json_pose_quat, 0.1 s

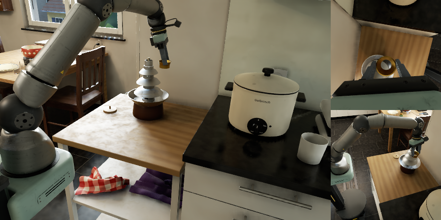R 644 -198 1129, 7 -25 -97, -97 -26 0, 55. Base. Camera -418 -610 1411, 85 32 -42, 37 -93 4
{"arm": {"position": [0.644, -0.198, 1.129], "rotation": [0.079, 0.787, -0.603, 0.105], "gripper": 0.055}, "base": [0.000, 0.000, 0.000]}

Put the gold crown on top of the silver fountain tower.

{"arm": {"position": [0.661, -0.158, 1.162], "rotation": [0.079, 0.787, -0.603, 0.104], "gripper": 0.042}}
